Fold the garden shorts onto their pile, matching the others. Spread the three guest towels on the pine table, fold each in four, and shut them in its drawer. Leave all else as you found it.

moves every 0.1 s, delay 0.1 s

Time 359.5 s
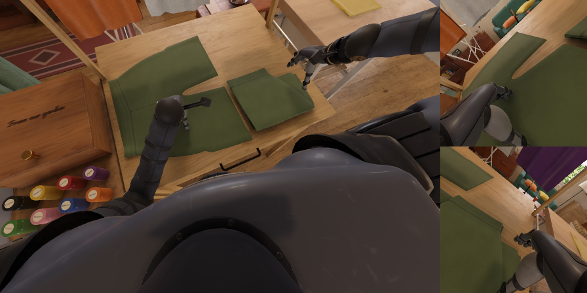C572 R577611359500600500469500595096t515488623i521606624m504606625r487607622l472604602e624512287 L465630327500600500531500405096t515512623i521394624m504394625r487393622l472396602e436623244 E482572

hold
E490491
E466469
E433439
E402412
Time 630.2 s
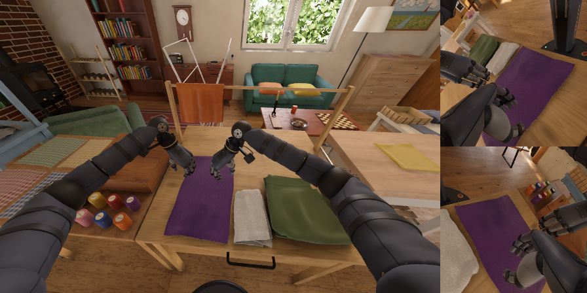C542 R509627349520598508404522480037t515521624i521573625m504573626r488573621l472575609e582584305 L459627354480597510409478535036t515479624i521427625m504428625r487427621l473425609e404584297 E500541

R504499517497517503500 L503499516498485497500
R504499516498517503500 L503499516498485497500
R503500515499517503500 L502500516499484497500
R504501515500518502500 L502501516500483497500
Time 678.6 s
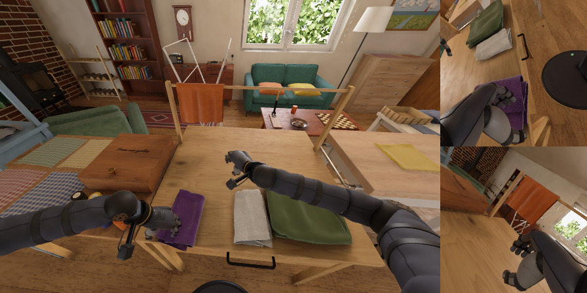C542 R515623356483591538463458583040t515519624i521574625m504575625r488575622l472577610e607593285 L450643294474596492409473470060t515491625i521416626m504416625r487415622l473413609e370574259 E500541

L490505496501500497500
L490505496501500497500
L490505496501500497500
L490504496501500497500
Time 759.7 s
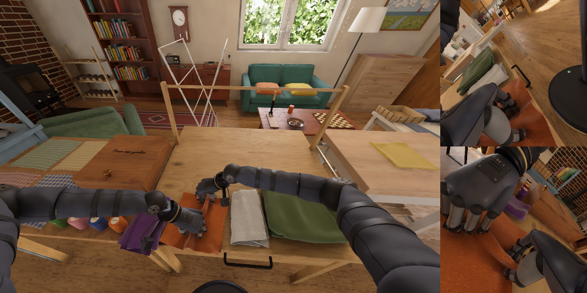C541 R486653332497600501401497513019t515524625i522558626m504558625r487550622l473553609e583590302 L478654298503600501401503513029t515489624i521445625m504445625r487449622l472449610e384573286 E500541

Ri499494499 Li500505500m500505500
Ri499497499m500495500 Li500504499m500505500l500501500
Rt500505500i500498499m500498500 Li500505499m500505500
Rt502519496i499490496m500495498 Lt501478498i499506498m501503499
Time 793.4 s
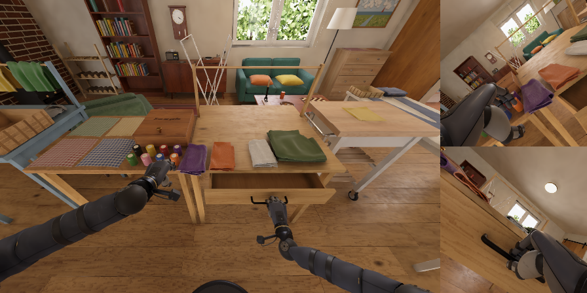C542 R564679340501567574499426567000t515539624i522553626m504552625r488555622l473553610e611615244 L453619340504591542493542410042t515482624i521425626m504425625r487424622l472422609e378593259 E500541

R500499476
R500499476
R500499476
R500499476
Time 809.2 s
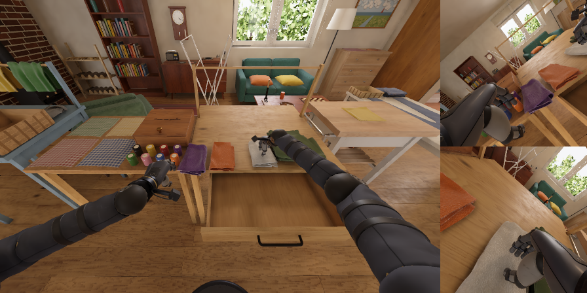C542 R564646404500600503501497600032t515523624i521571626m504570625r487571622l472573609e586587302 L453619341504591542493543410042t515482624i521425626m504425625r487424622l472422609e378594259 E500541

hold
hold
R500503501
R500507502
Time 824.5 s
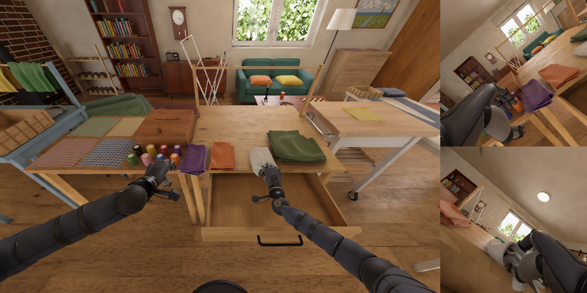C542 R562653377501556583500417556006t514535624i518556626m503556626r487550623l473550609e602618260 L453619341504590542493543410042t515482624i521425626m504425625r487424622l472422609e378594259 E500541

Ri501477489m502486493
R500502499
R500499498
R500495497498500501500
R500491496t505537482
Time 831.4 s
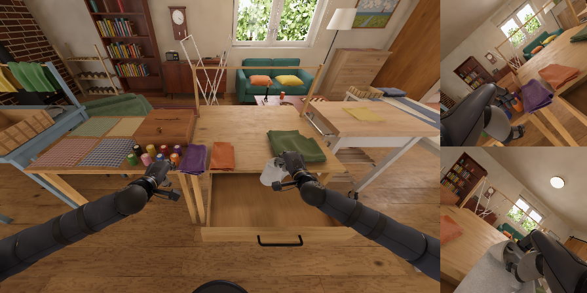C542 R571619359501579562500438579006t515535624i521556626m503555626r488548622l473549609e628591253 L453619341504590542493543410042t515482624i521425626m504425625r487424622l472422609e378593259 E500541

R516506507490500500500
R516506507491500500500
R516506507492500500500
R517506508492500500500
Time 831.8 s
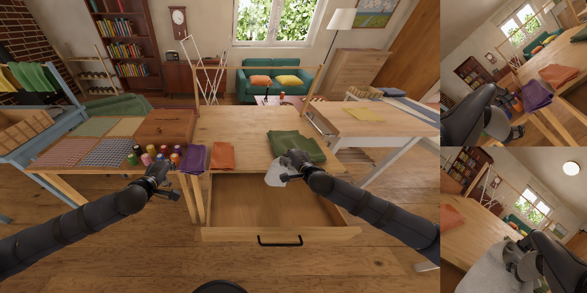C542 R578622362500586550500450586006t515535624i521556626m503555626r488548622l473549609e630586255 L453619341504591542493543410042t515482624i521425626m504425625r487424622l472422609e378593259 E500541

R517507508492500500500
R516508508492500500500
R515508508492500500500
R515508509492500500500
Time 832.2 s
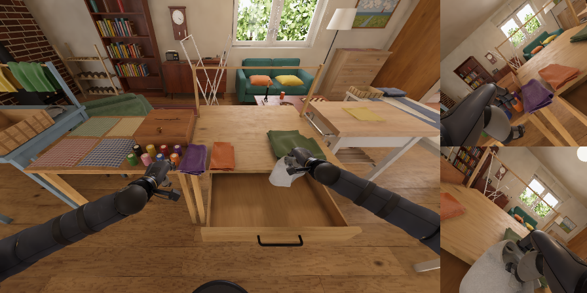C542 R585626365500592539500461592006t515534624i521555626m503554626r488548622l473549609e631582257 L453619341504591542493543410042t515482624i521425626m504424625r487424622l472422609e378593259 E500541

R515509508492501500500
R513509508492500500500
R513510507492500500500
R512511507492500500500
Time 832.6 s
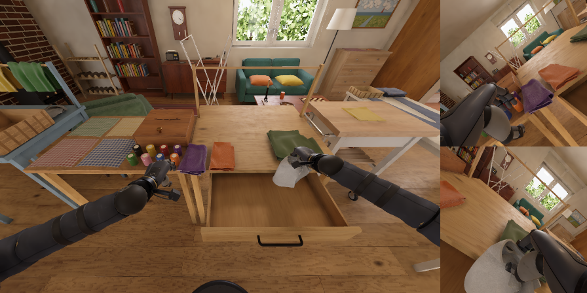C542 R592631368500596528501472596005t515534625i521555626m503554626r488548622l473549609e630581261 L453619341504591542493543410042t515482624i521425626m504425625r487424622l472422609e378593259 E500541

R511513507492500500500
R511514507492500500500e495498513
R510515506493500500500e496498510
R508511505495500500500
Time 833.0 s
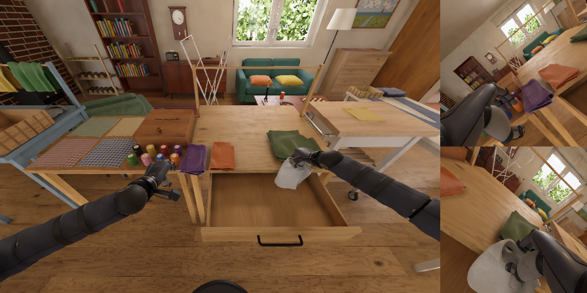C542 R596637371500599516501484599005t515534625i521555626m503554626r488547622l473549609e628580265 L453619341504591542493543410042t515482624i521425626m504425625r487424622l472422609e378593259 E500541

R504508503496500500500
R502504502
R501501500499501500500
hold
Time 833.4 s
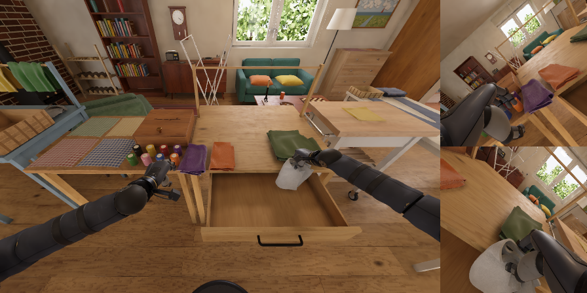C542 R598639371500599513501488599005t515534625i521555626m503554625r488547622l473549609e627581267 L453619341504591542493543410042t515482624i521425626m504425625r487424622l472422609e378593259 E500541

hold
hold
hold
hold
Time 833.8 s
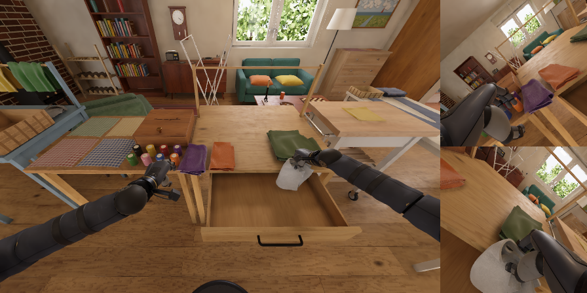C542 R598639371500599512501488599005t515534625i521555626m503554625r488547622l473549609e627581267 L453619341504591542493543410042t515482624i521425626m504424625r487424622l472422609e378593259 E500541

hold
hold
hold
hold
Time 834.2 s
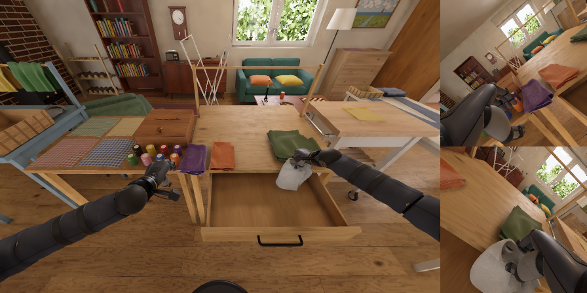C542 R598639371500599513501487599005t515534625i521555626m503554625r488547622l473549609e627581267 L453619341504591542493543410042t515482624i521425626m504425625r487424622l472422609e378593259 E500541

hold
hold
hold
hold
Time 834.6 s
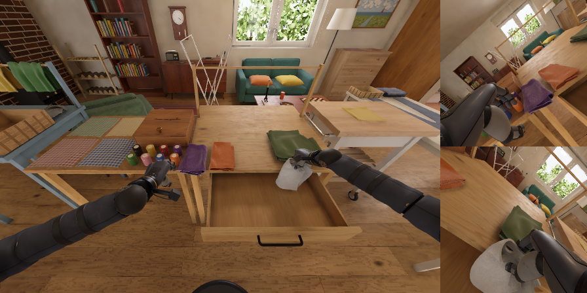C542 R598639371500599512501488599005t515534625i521555626m503554625r488547622l473549609e627581267 L453619341504591542493543410042t515482624i521425626m504425625r487424622l472422609e378593259 E500541

hold
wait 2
R500500501502500499500
R500501501504500499500
R500502501507500500500
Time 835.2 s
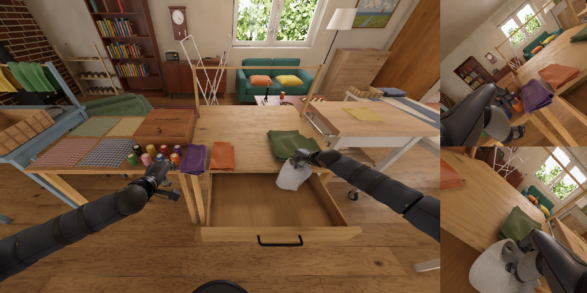C542 R598640372501599516501484599005t515534625i521555626m503554626r488547622l473549609e627581267 L453619341504591542493543410042t515482624i521425626m504425625r487424622l472422609e378593259 E500541

R501502501510500500500
R500503501511500500500
R499502501510500500500
R499503501510500500500
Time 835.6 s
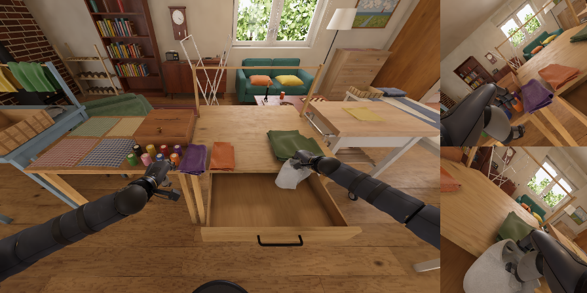C542 R598641373501595530501470595005t515534625i521555626m503554626r488548622l473549609e628585262 L453619341504591542493543410042t515482624i521425626m504425625r487424622l472422609e378593259 E500541

R500503501511500500500
R500503502511500500500
R500502502510500500500
R500502501508500500500
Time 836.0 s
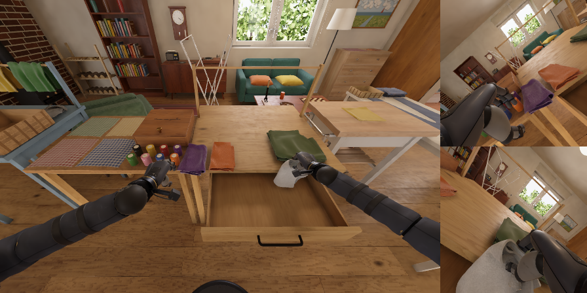C542 R598641374501589545500455589005t515535624i521556626m503555626r488548622l473549609e626591258 L453619341504591542493543410042t515482624i521425626m504425625r487424622l472422609e378593259 E500541

R500502501506500500500
hold
R500500500
R501499500501500500500
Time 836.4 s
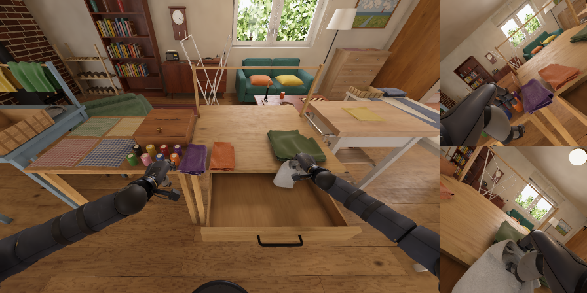C542 R598642375501587550500450587005t515535624i521556626m503555626r488548622l473549609e625595256 L453619341504591542493543410042t515482624i521425626m504425625r487424622l472422609e378593259 E500541

hold
hold
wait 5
R500503499
R500506499
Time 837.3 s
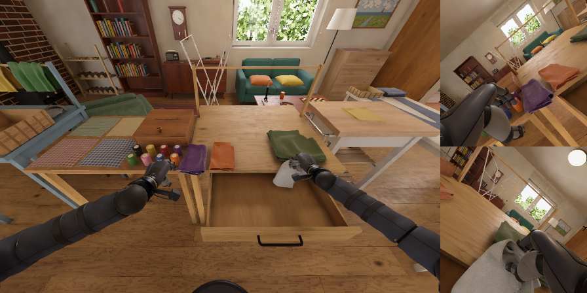C542 R598642375500587550500450587005t515535624i521556626m503555626r488548622l473549609e625595256 L453619341504591542493543410042t515482624i521425626m504425625r487424622l472422609e378593259 E500541

R500509497
R500510496
R499510493499501500500
R499508490498501500500
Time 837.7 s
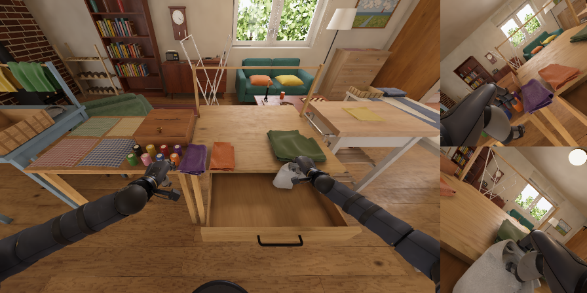C542 R598647373501587550501450587005t515535624i521556626m503555626r488548622l473549609e624598254 L453619341504591542493542410042t515482624i521425626m504425625r487424622l472422609e378593259 E500541

R500506485498500500500
R500505481498500500500
R500506480497500500500
R501506481497500500500
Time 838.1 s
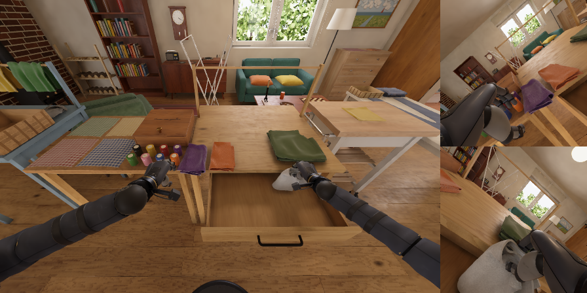C542 R598650365501589546501454589005t515535624i521556626m503555626r488548622l473549609e626596249 L453619341504591542493543410042t515482624i521425626m504425625r487424622l472422609e378593259 E500541

R500508482496500500500
R500509483496500500500e507491494
R500509484496500500500e506492495
R500509485496500500500
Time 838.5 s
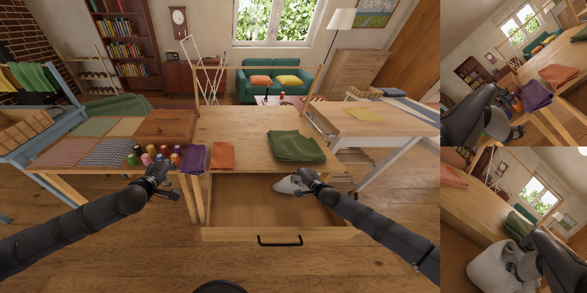C542 R598653357501591541501459591005t515535624i521556626m503555626r488548622l473549609e629593246 L453619341504591542493542410042t515482624i521425626m504425625r487424622l472422609e378593259 E500541

R500511485495500500500t504538481
R500511485495500500500
R500512486496500500500
R500513486496500500500
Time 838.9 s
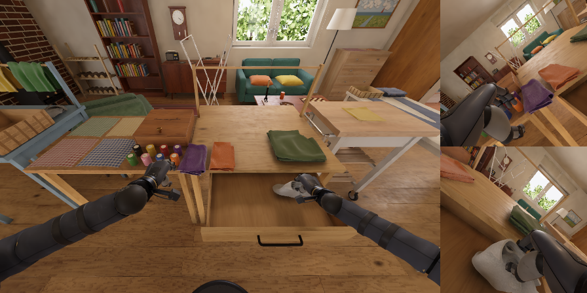C542 R598658351501594535501465594005t515535625i521556626m503554626r488548622l473549609e630592243 L453619341504591542493543410042t515482624i521425626m504425625r487424622l472422609e378593259 E500541

R500513486495500500500
R500513487495500500500
R500513488495500500500
R500513488495500500500
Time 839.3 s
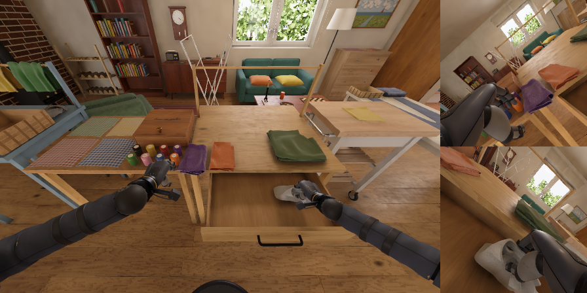C542 R597664345500596528501472596005t515535625i521555626m503554626r488547622l473549609e630592242 L453619341504591542493543410042t515482624i521425626m504425625r487424622l472422609e378593259 E500541

R500513488495500500500
R500513488495500500500
R500514489496500500500
R500514490496500500500
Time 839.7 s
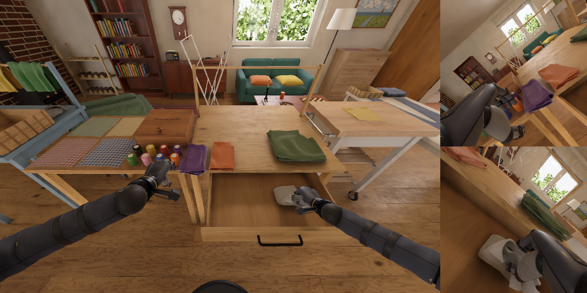C542 R597670339500598522501478598005t515534625i521555626m503554626r488547622l473549609e630592242 L453619341504591542493543410042t515482624i521425626m504425625r487424622l472422609e378593259 E500541

R500513490495500500500
R500511491495500500500
R500511492496500500500
R500511492497500500500
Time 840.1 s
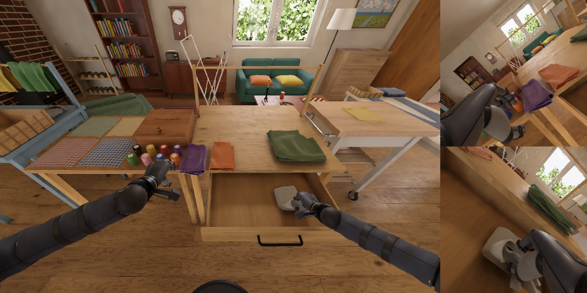C542 R597676335500599515501485599005t515534625i521555626m503554626r488547622l473549609e630592242 L453619341504591542493543410042t515482624i521425626m504425625r487424622l472422609e378593259 E500541

R500511492497500500500
R500511493497500500500
R500508496497500500500
R500505497
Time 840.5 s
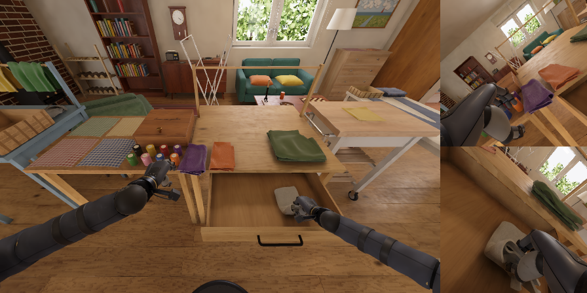C542 R597681332500599511500489599005t515534625i521555626m503554625r488547622l473549609e629593242 L453619341504591542493543410042t515482624i521425626m504425625r487424622l472422609e378593259 E500541

hold
R499501499
hold
R500500500
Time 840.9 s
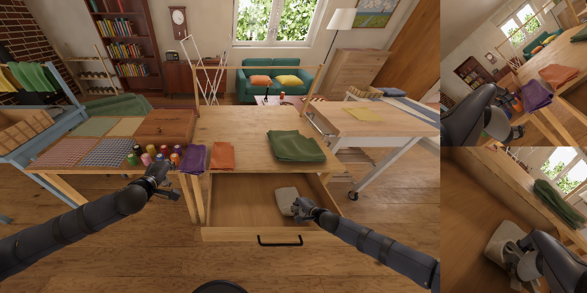C542 R597681332500599511501489599005t515534625i521555626m503554625r488547622l473549609e629594242 L453619341504591542493543410042t515482624i521425626m504425625r487424622l472422609e378593259 E500541

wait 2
Rt504537482i498478490
Rt502524491i499490496m501498498r499506500l497508502
Rt500495499i500513500m501512500r499520502l497520503
Rt499477500i499529500m501525500r498536500l498531501
Rt499471500i500527499m500528499r500531500l502530498
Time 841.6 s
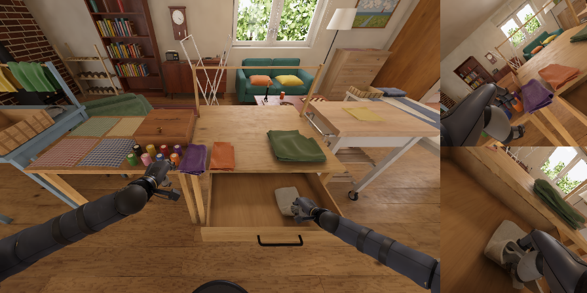C542 R597681332500599511501489599022t516529624i521567626m504566626r486566623l470567612e629593242 L453619341504591542493543410042t515482624i521425626m504425625r487424622l472422609e378593259 E500541

Rt499475499i500521498m500521499r501518498
Rt500490499i500507499r502507499l502510498
Rt500499500m500502500
hold
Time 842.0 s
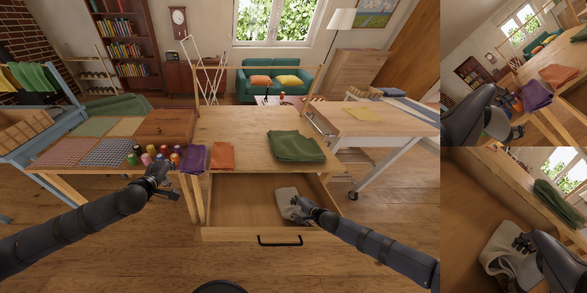C542 R597681332500599511501489599064t515507624i521586625m504586625r488585622l472588609e629593242 L453619341504591542493543410042t515482624i521425626m504425625r487424622l472422609e378593259 E500541

Ri500499500
hold
hold
hold
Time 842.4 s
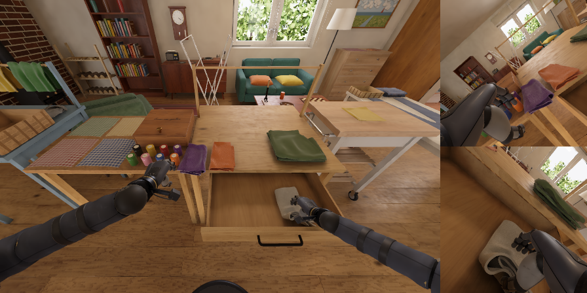C542 R597681332500599511501489599062t515508625i521585625m504585625r488586622l472588609e629593242 L453619341504591542493543410042t515482624i521425626m504425625r487424622l472422609e378593259 E500541

hold
hold
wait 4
R500498500
R500496499
